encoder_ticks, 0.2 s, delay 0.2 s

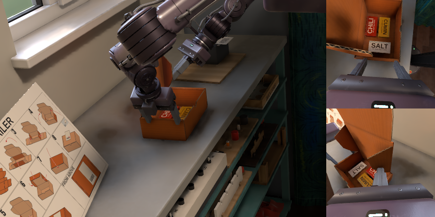R joints 45 52 -90 99 -3 -5 56, 498 -69 118, 49 66 -57, 80 -60 0, 0. L joints 54 51 -87 95 -46 -5 42, 432 132 75, 6 -44 -90, -99 -14 0, 78. Torso joints 946. Base. Camera -320 1284 774, 49 -76 -44, -87 -48 -14
2563,2645,1022,3171,2012,1989,2683,0,2657,2630,1054,3134,1525,1988,2521,78,946,0,0,2048

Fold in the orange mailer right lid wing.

2571,2584,1031,3134,1995,1967,2691,0,2652,2615,1046,3116,1528,1976,2518,78,945,0,0,2048
